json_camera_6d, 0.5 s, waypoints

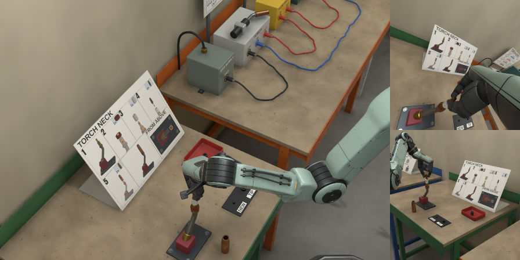R -1 184 1471, 1 68 73, -41 -67 62, 1, tips 20 41 149, 22 69 150, 8 54 76, -13 52 67. Camera 1434, -2 -68 -73
{"arm": {"position": [-0.001, 0.184, 1.471], "rotation": [-0.913, 0.308, -0.269, -0.409, -0.665, 0.625], "gripper": 0.001, "thumb": [0.020, 0.041, 0.149], "index": [0.022, 0.069, 0.150], "middle": [0.008, 0.054, 0.076], "ring": [-0.013, 0.052, 0.067]}}

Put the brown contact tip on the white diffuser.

{"arm": {"position": [-0.002, 0.184, 1.472], "rotation": [-0.408, 0.672, -0.618, -0.913, -0.288, 0.289], "gripper": 0.007, "thumb": [0.020, 0.038, 0.149], "index": [0.021, 0.072, 0.150], "middle": [0.008, 0.054, 0.076], "ring": [-0.013, 0.052, 0.068]}}
